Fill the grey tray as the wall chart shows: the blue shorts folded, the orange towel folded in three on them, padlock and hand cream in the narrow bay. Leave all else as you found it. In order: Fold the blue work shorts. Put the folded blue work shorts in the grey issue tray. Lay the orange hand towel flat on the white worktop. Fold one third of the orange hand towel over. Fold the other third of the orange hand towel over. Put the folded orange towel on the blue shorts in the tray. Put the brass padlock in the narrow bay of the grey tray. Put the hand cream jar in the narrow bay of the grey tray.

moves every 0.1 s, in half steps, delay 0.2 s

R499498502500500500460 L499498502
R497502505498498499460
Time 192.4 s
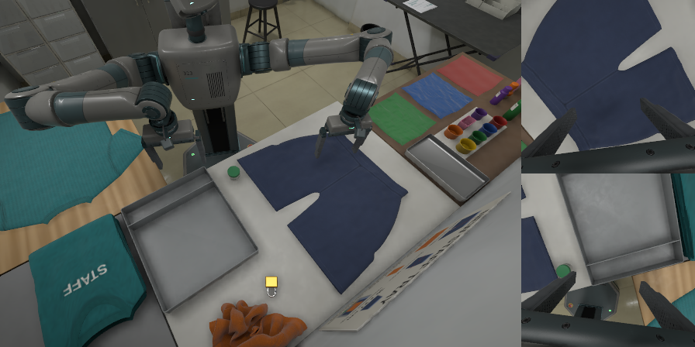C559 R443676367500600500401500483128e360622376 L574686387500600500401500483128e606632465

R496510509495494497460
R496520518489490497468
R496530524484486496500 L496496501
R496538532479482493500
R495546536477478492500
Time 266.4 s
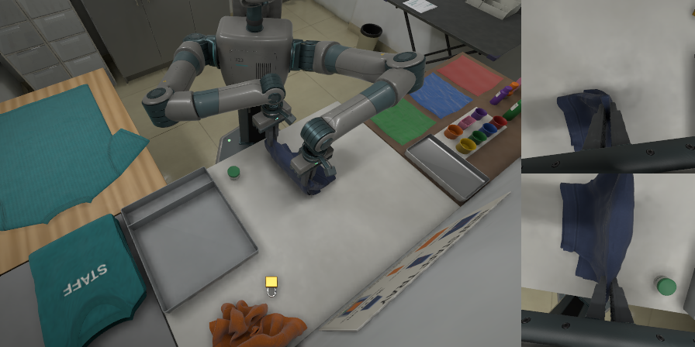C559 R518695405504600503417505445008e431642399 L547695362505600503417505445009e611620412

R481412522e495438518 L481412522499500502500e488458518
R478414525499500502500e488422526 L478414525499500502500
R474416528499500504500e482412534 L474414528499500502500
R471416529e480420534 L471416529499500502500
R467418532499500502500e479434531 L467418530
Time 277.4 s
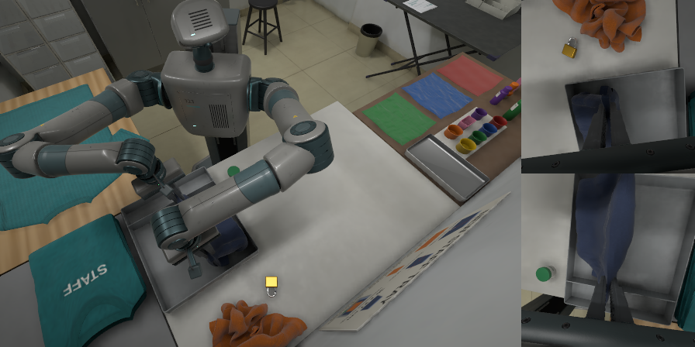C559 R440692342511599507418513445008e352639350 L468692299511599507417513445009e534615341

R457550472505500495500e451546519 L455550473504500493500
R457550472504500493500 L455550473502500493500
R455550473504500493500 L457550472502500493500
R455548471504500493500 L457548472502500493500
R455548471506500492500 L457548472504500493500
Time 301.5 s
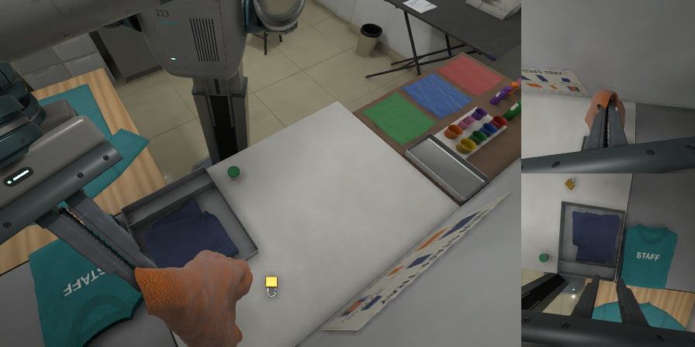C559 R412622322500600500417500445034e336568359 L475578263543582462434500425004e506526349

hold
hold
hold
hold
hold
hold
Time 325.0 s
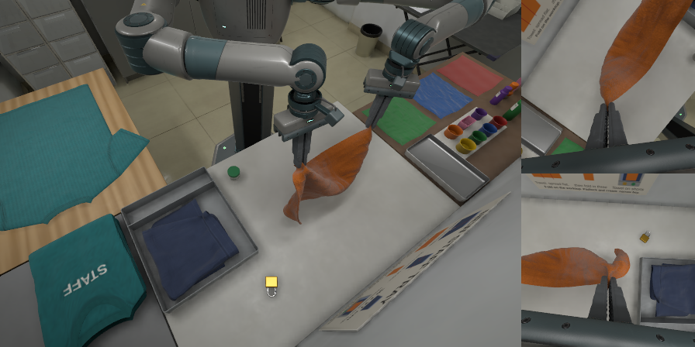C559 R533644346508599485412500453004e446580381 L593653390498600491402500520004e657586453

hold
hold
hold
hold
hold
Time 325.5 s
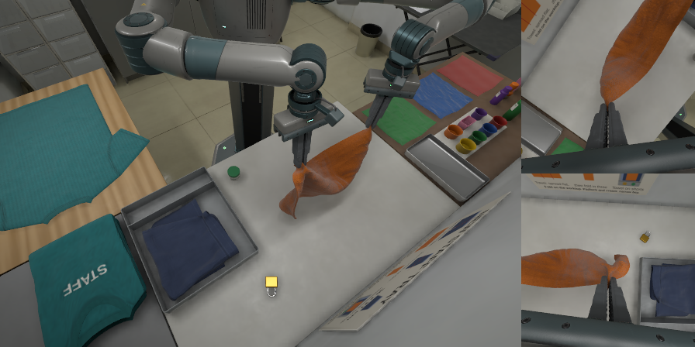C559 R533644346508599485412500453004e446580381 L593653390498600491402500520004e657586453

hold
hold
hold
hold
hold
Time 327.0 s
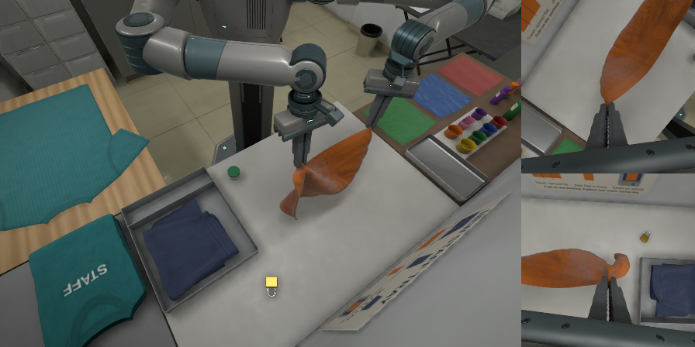C559 R533644346508599485412500453004e446580381 L593653390498600491402500520004e657586453

hold
hold
hold
hold
hold
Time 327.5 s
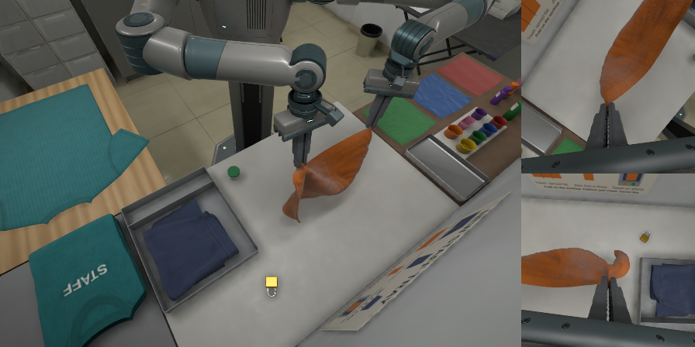C559 R533644346508599485412500453004e446580381 L593653390498600491402500520004e657586453

hold
hold
hold
hold
hold
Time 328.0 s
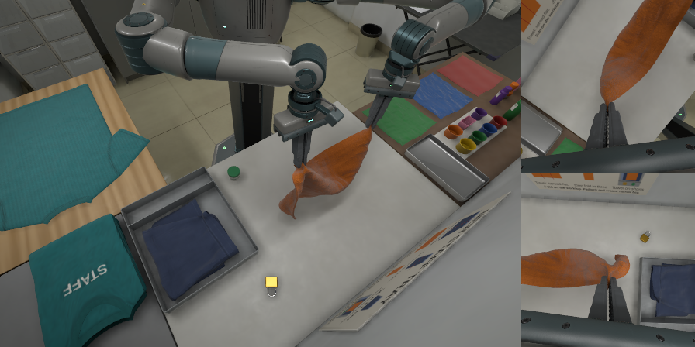C559 R533644346508599485412500453004e446580381 L593653390498600491402500520004e657586453

hold
hold
hold
hold
hold
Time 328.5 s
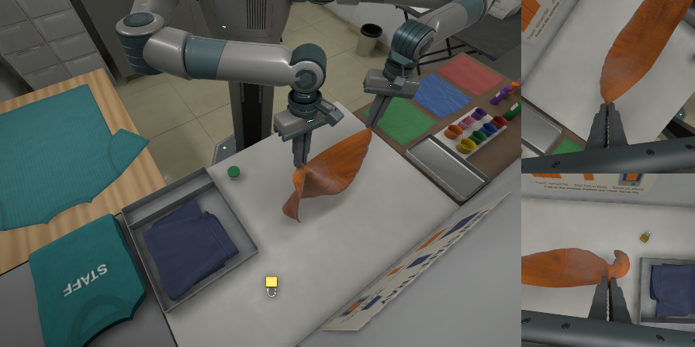C559 R533644346508599485412500453004e446580381 L593653390498600491402500520004e657586453

hold
hold
hold
hold
hold
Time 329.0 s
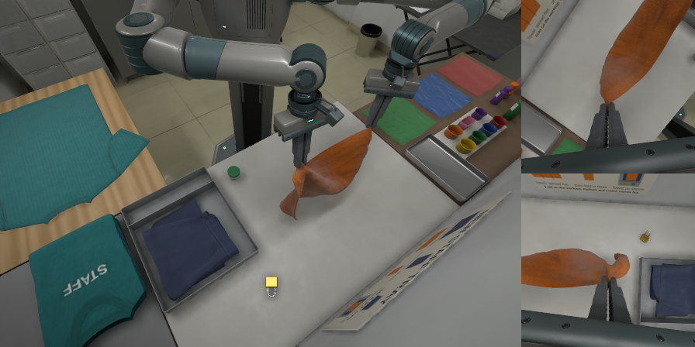C559 R533644346508599485412500453004e446580381 L593653390498600491402500520004e657586453

hold
hold
hold
hold
hold
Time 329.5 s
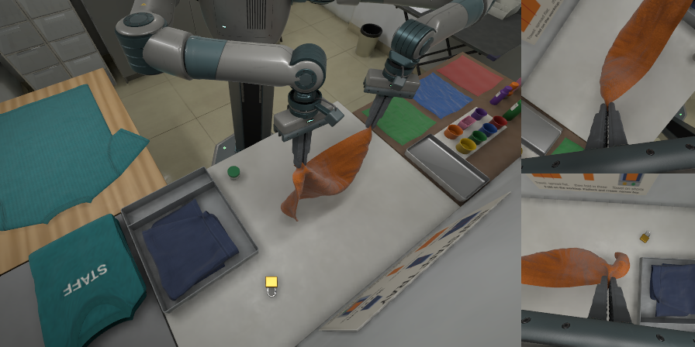C559 R533644346508599485412500453004e446580381 L593653390498600491402500520004e657586453

hold
hold
hold
hold
hold
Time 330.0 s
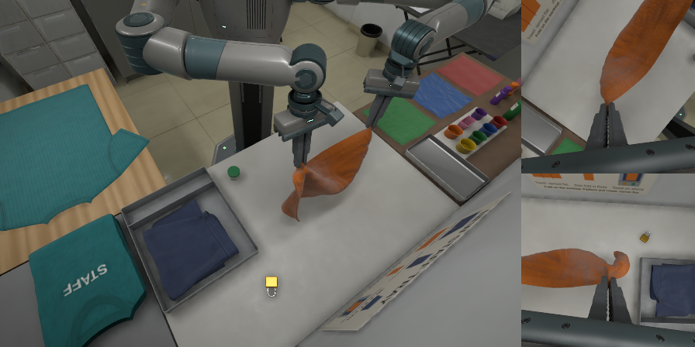C559 R533644346508599485412500453004e446580381 L593653390498600491402500520004e657586453

hold
hold
hold
hold
hold
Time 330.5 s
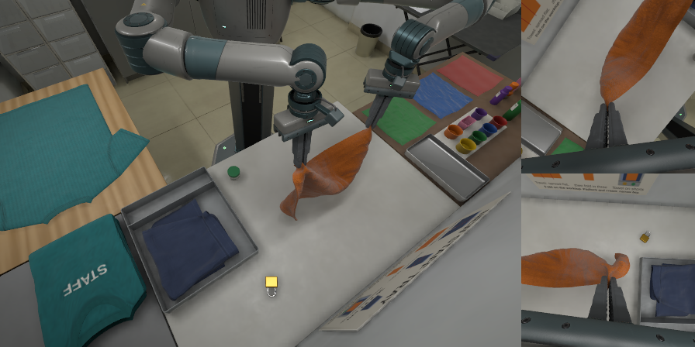C559 R533644346508599485412500453004e446580381 L593653390498600491402500520004e657586453

hold
hold
hold
hold
hold
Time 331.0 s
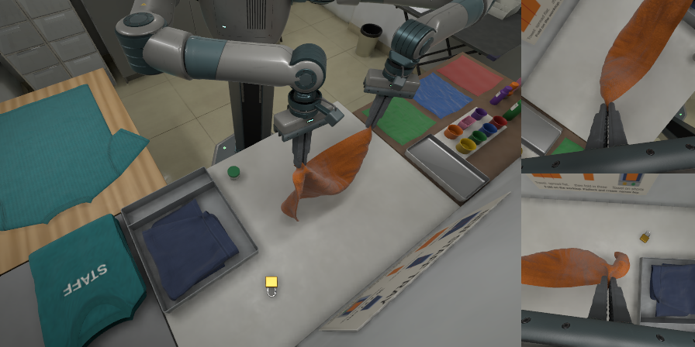C559 R533644346508599485412500453004e446580381 L593653390498600491402500520004e657586453

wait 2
R499502496498498499500 L506498498
R503508489495496497500 L512500492498498501500
R506516478492496494500 L525502485494498502500
R508520469488494493500 L532502479490496501500
R510526460485494492500 L541504474488496501500
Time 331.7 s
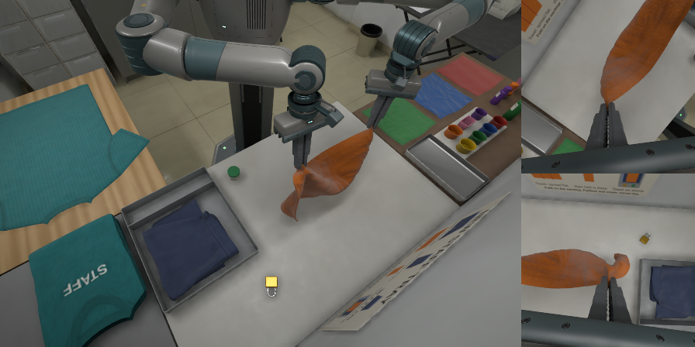C559 R533644345509598484412500452004e446580381 L595653389498600491402500519004e657586454

R513528455483492490500 L546504471486494502500
R514532453483492490500 L549504468486494502500
R514530453483492490500 L551504467486494502500
R513530455485494490500 L547502468486494502500
R510526460485494490500 L542502472488494501500
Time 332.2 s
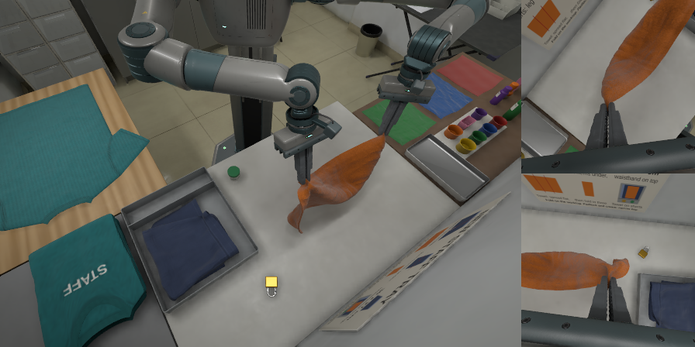C559 R536650336515596475414500448004e445584380 L604655383497598482401500515004e658588461

R508520467487494491500 L533502478490494501500
R506516476490496494500 L525502485492496500500
L514500492
R501502496498498499500
R501498502498498499500
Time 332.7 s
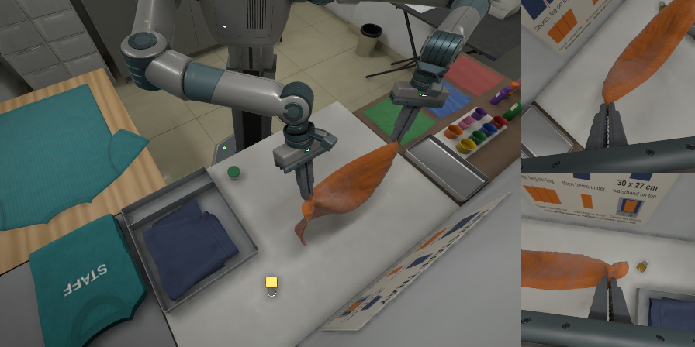C559 R538656328521592467416500445004e444589380 L612656377497597475401499511004e659589466

hold
R497498503
hold
hold
hold
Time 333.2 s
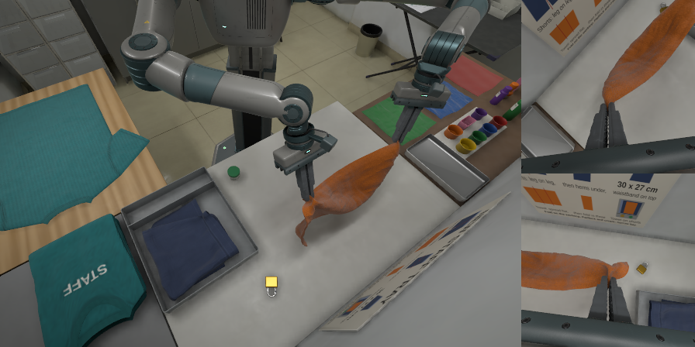C559 R539656328522592466416500445004e444590380 L612656377497597474401500511004e659589467

R496496501 L501496504
R494496500 L504496507
R491496498 L508496508
R491496498 L509498510
R491498498 L511498511
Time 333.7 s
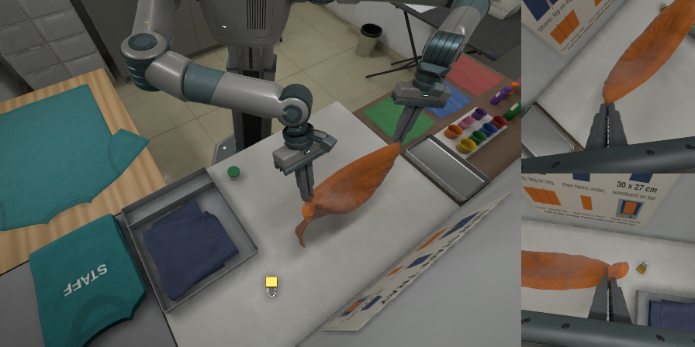C559 R538656327522592466416500445004e443590380 L613656377497597474401500511004e659589467

R491498498 L511498511
R491498498 L511498511
R491498498 L509498512e499508511
R491498498 L509496510e499508511
R489496499 L509496510e499508511
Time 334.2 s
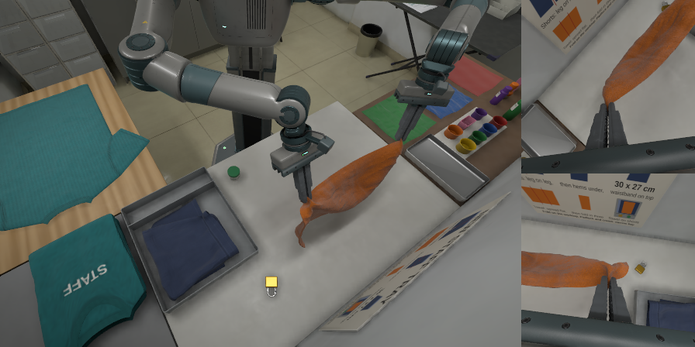C559 R537656326522592466416500445004e442590380 L616656379497597474401499511004e659590470

R489496499 L511496509e499506511
R489496499 L511498511
R491498498 L511498511
R491498498 L511498511
R491498498 L511496511
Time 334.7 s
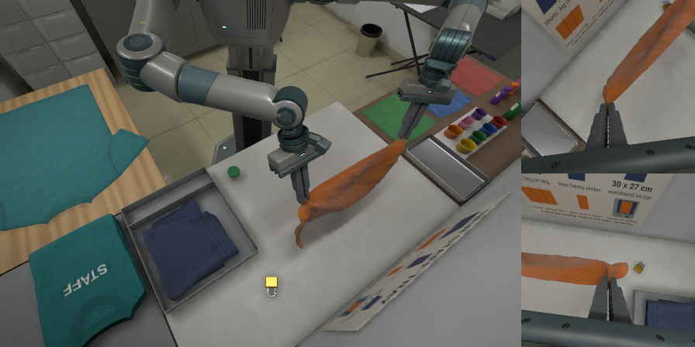C559 R536656325522592466416500445004e441590380 L618656380497597474401499511004e660591473

R491498498 L511496511
R489498499 L511496511
R499498502 L496498501
hold
L491498498
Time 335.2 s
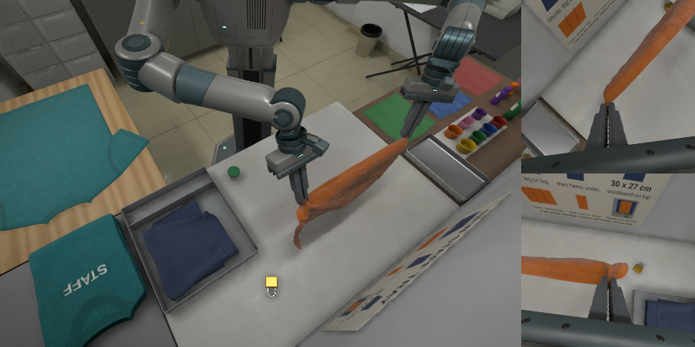C559 R535656325523592467417501445004e440590380 L620656382496596474401499512004e660592476

R496498501
hold
hold
hold
hold
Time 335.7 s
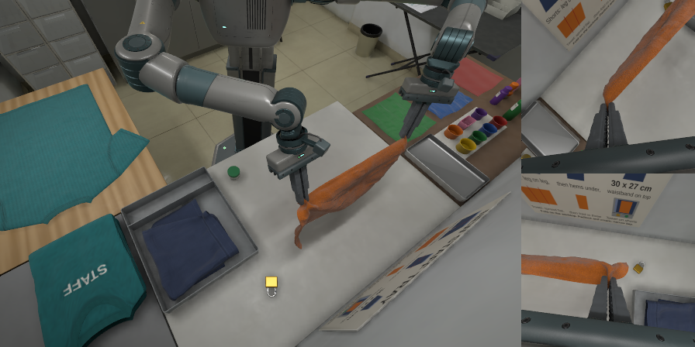C559 R535656325522592467417500445004e441590380 L620656381496597474401499511004e660592475

hold
hold
hold
hold
R497496503
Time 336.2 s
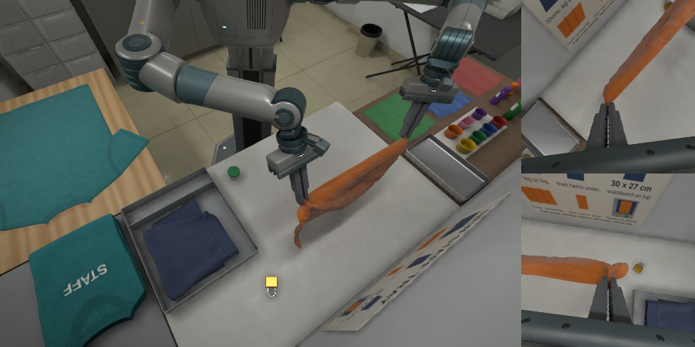C559 R535656325522592466417500445004e441590380 L619656381496597474401499511004e660592475

hold
hold
hold
hold
hold
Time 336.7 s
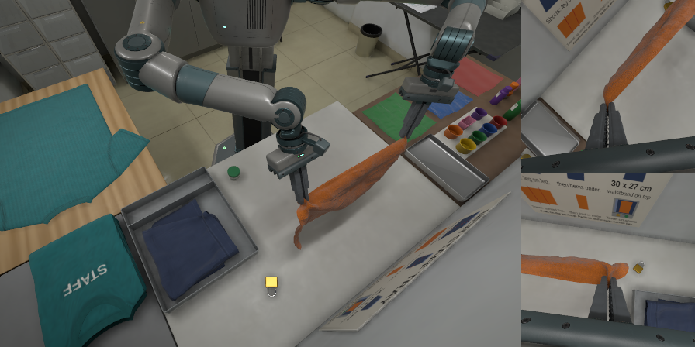C559 R535656325522592466417500445004e441590380 L619656381496597474401499511004e660592475

hold
hold
hold
hold
hold
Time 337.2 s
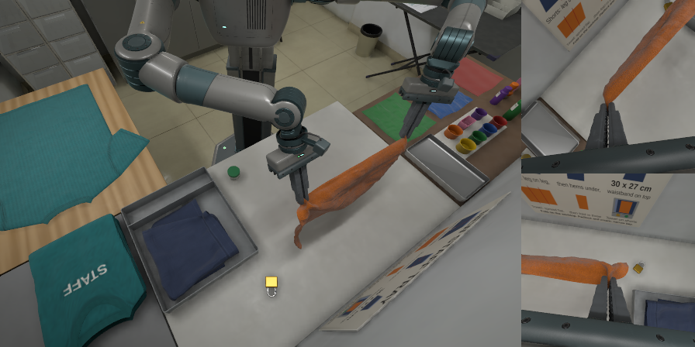C559 R535656325522592466417500445004e441590380 L619656381496597474401499511004e660592475

hold
R497508503 L497508503
R497520503501500502500 L497520503
R495538505 L495536505501502498500
R494550508503500503500 L495550505501504498500
R491562513 L492564508501506498500
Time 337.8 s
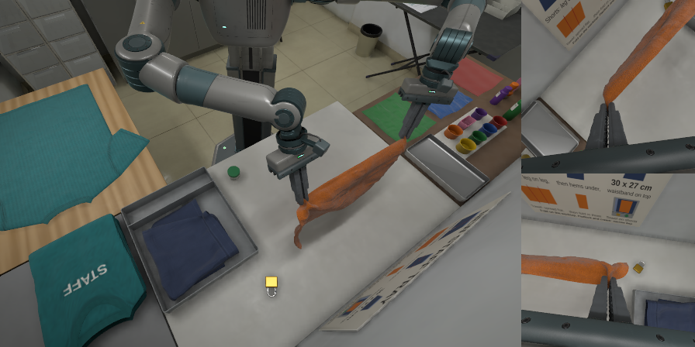C559 R535657325522592467416500445004e441591380 L619657381496597474401499511004e660592475

R488568518503498503500 L489570513501506498500
R479566531503498503500 L480566526502504499500
R470558543505498503500 L472560541
R464550551505500503500 L466552551
R461546554505500505500 L462548558
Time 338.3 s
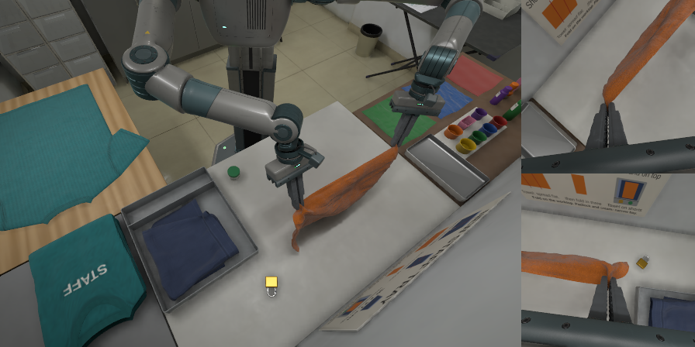C559 R534670328520593469417500445004e441598380 L618670383497597476401500514004e660592474

R463548554505500505500 L461548556
R465550553505500505500 L465550555
R464554551507500504500 L466552551
R464554551507500504500 L466552551
R464554551508500506500 L466552551
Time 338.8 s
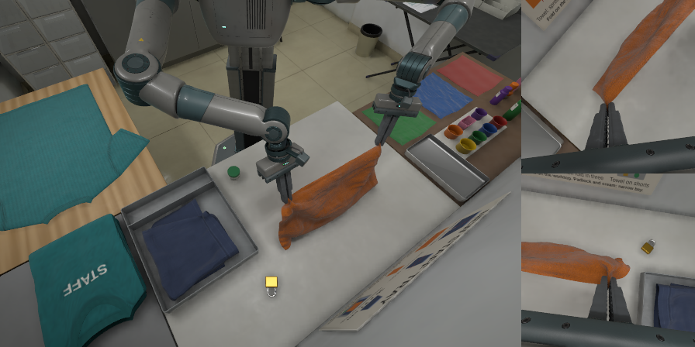C559 R527681338518594472416499445004e434603380 L611681393497597476401500514004e660592477

R464554551508498506500 L464554551
R466554551508498506500 L467554553
R466554549507498504500 L466554551
R466554549507500504500 L466554551
R464554551507500504500 L466554551
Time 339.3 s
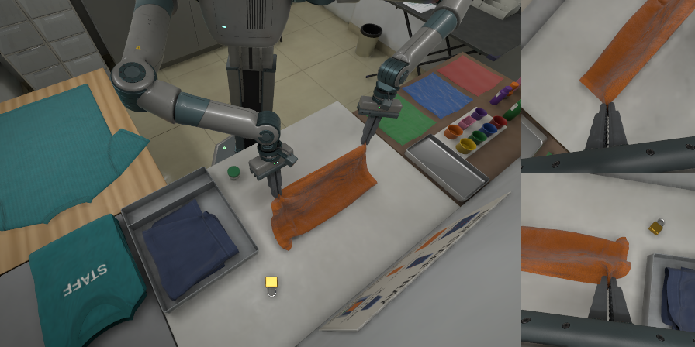C559 R520692348515596477417500445004e429609381 L604692403497597476401500514004e660593476

R466552551507500504500 L467554553
R464552551508500506500 L467552553
R464554551508498508500 L465552553
R464552551510498508500 L465552553
R464552551510498508500 L465552553e491524451
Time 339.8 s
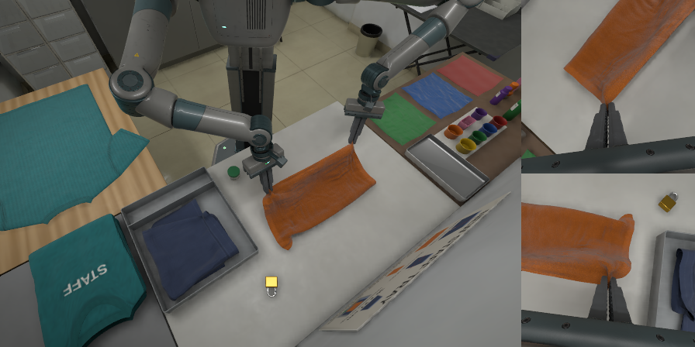C559 R513704358512598482416500445004e424615383 L598704413497597476401500514004e659594471

R466550551510500508500 L466548551e490530457
R473536538508500506500 L474536540e492530471
R482522526505500505500 L482522526
R490510515 L490512515
R492506510 L494506510
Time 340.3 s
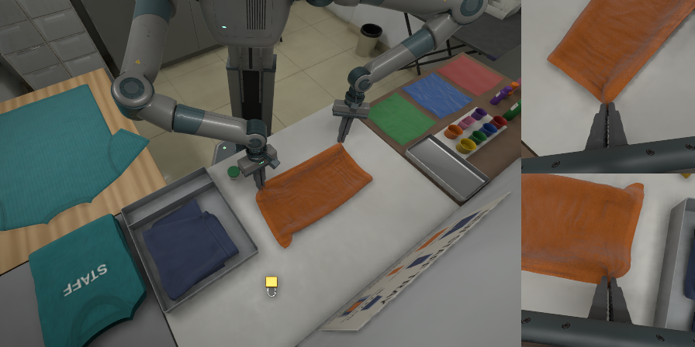C559 R507715368507599489417500445004e422621385 L591714423497597476401500514004e658599462

R494504508501500502500 L494506510
R492506508 L494506508e498512501
R492506508502500501500 L492506508e498518507
R492506508 L492506510e499518511
R494504508502498501500 L495504512e499514511
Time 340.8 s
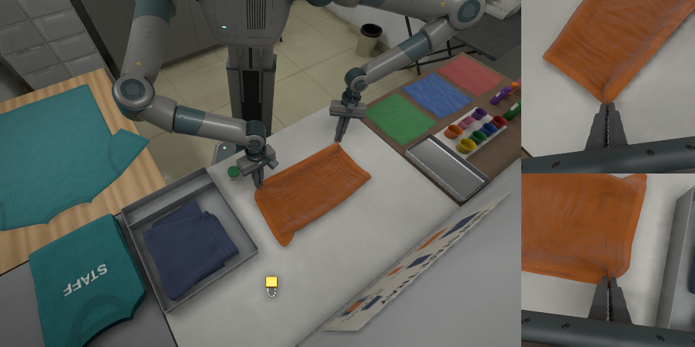C559 R505717370505599491416499445004e422622385 L590717425497597476401500514004e657601460

R494504508 L494504510e500516515
R494506508 L494504508e498520517
R494506508501500502500 L492506508e501520518
R492506510 L492506510e499522521
R492506510502500501500 L494506510e500520523
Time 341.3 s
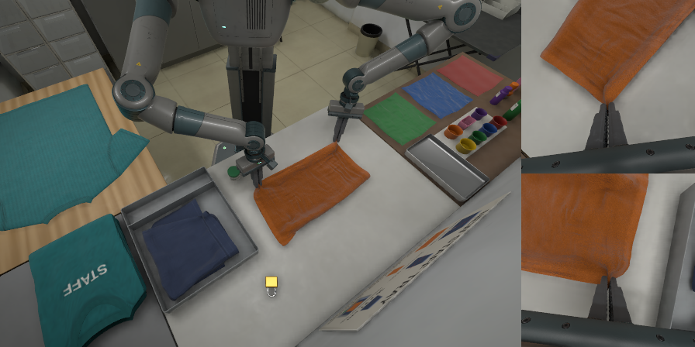C559 R504718371505600492417500445004e421623386 L589718426497597476401500514004e657604463

R492506510 L494506510e499524527
R491508511502498501500 L491508511e498530532
R491510513503498503500 L491510513e495534536
R490510515503498503500 L492510515e496536545
R492510515505500503500 L492510515e495534543
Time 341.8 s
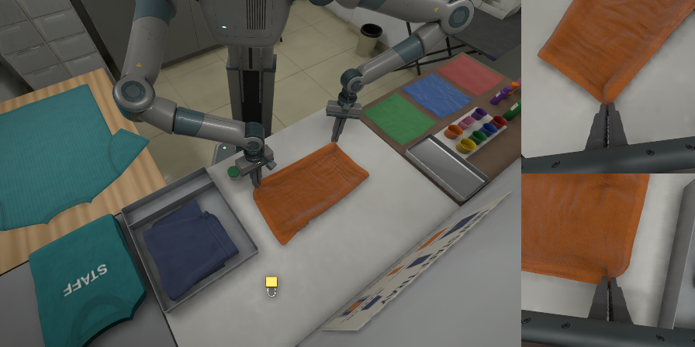C559 R503720373504600494416500445004e421624386 L587720428496597476401500514004e657609468

R490510515505500503500 L492510515e493536543
R489510513505500503500 L494510514e493532543
R488512516505500505500 L490512517e489540553
R486514518505500505500 L489514520e486546562
R490510515 L493512519e486540554
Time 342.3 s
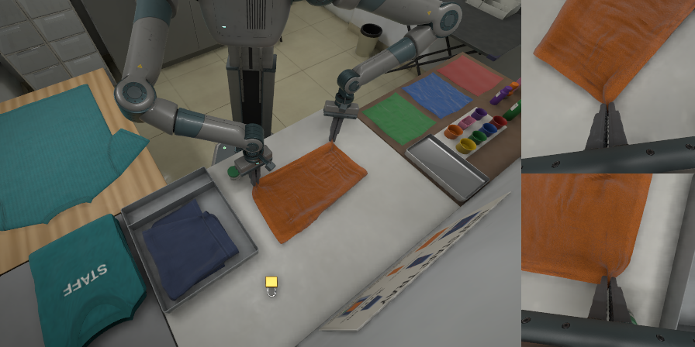C559 R502723376502600497417500445004e421625387 L586722430496597476401500514004e656616477

hold
hold
hold
hold
R503490495 L501488496
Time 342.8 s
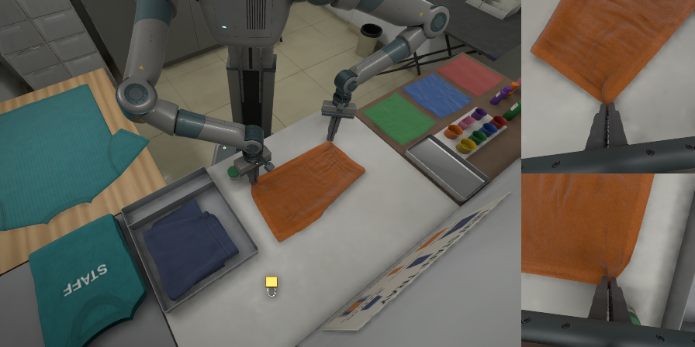C559 R500725378500600499416500445004e421626387 L585725433497597476401500514004e654623486

R508478490495498497500 L508476490500498500500
R515460477493498496500 L513458478499496498500
R519448470490498494500 L519444470500494500500
R524436460488500493500 L524432460500494500500
R530430457487500491500 L529426455500492500500
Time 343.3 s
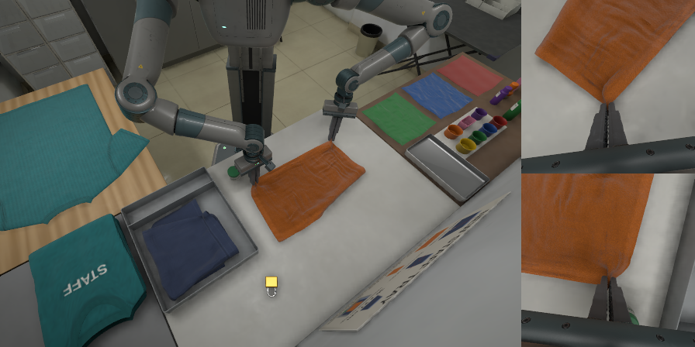C559 R501722376501600498417500445004e421625386 L586722431497597476401500513004e655620484

R532426452485500490500 L532424450500492500500
R534426449485498490500 L534424449
R534426449485498490500 L536422449
R536426449485498492500 L534422449498498499500
R535428447487500491500 L534422449
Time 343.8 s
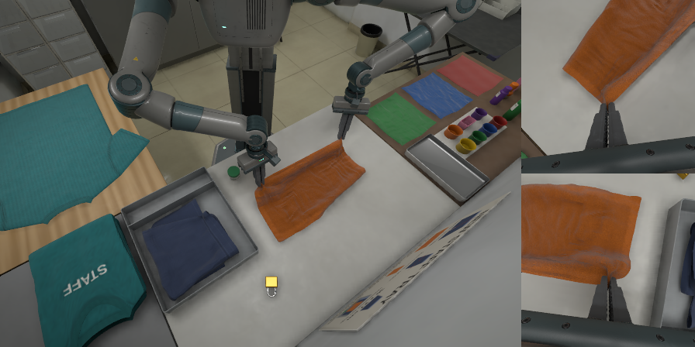C559 R508708367507599489416500445004e422617384 L592708422498597476400500508004e659599469

R535428447487500491500 L534422449
R535428447485500492500 L538424448498500501500
R535430447485500492500 L537424446
R537432444485500492500 L539426444
R538434442485500490500 L539428444498500499500
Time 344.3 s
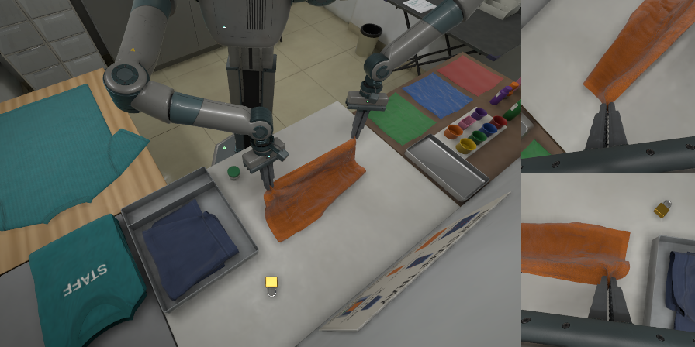C559 R515694356513597480417500445004e424609382 L599692410498597475400500508004e654566453

R538436440485498490500 L538430442
R539436439485498490500 L540432441496500499500e437394465
R539438439485498492500 L542434441e428396457
R541440439487500491500 L541436439e420400451
R542442435487500491500 L543438436e412408443
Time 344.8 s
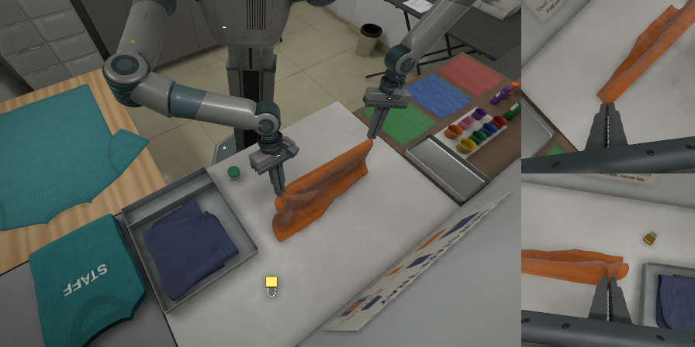C559 R523681343519594470417500445004e428602380 L607678398498596473400500508004e644542447

R544444434487500491500 L542440435498500501500e401416434
R542448435487500491500 L544442434496500499500e392424424
R542450435488500493500 L544444434
R537458444488500493500 L537452444
R529466455490500494500 L529462455498500501500
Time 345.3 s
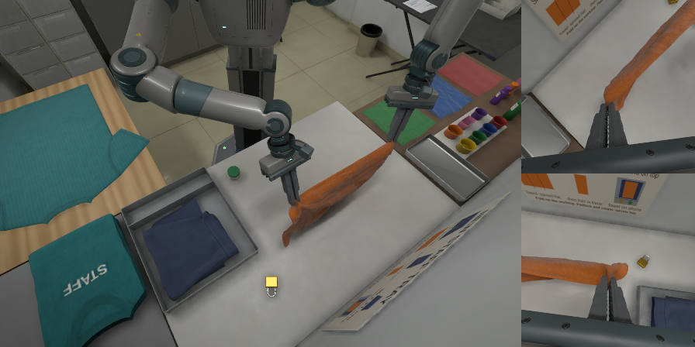C559 R533670330525590463417500445004e435598380 L616666385498596472400500508004e625522437

R523474465491500496500 L523470463e462490469
R522474465493500496500 L524472466e486498487
R527474462493500496500 L529470463498498499500e499500496
R531470454492498494500 L533468456e498502494
R529472455492498494500 L532470456498498499500
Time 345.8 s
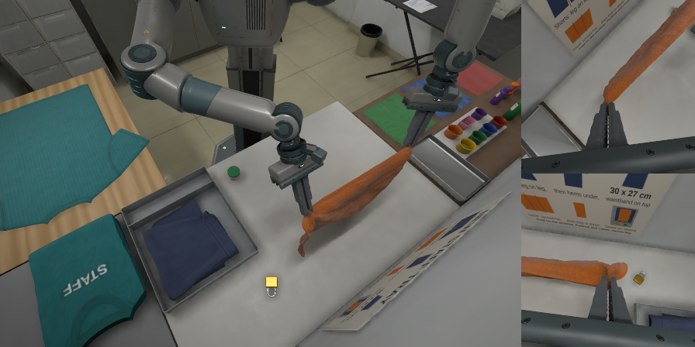C559 R539663319528586457416500445004e442596380 L623658374497596471400500508004e612516427

R523478463493500496500 L525474462
R512486476 L515482477
hold
R500494500
hold
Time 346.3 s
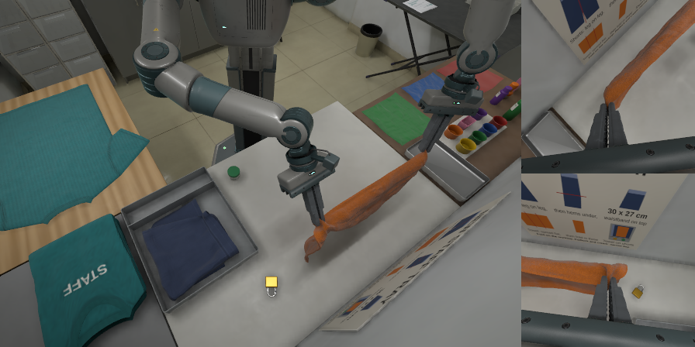C559 R545659310530583454417500445004e449595381 L629653365498595470400500507004e611515427

hold
hold
hold
hold
hold
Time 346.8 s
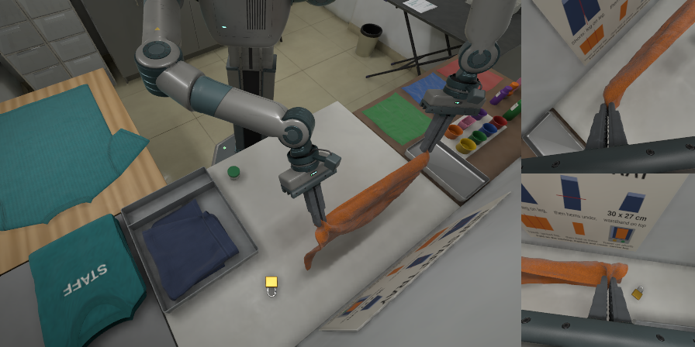C559 R546658310530583453416500445004e449595381 L629653365498595469400500507004e611515427

hold
hold
hold
hold
hold
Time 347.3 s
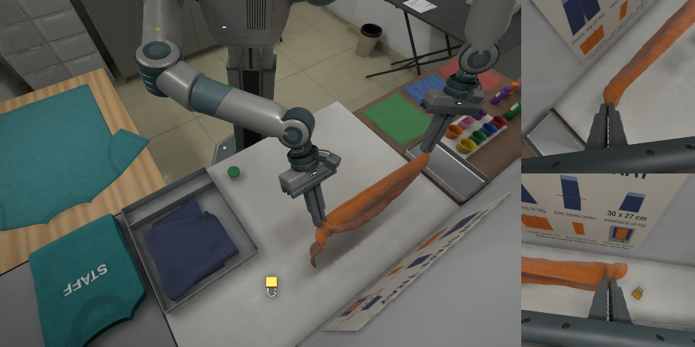C559 R546658310530583453416500445004e449595381 L629653365498595469400500507004e611515427

hold
hold
hold
hold
hold
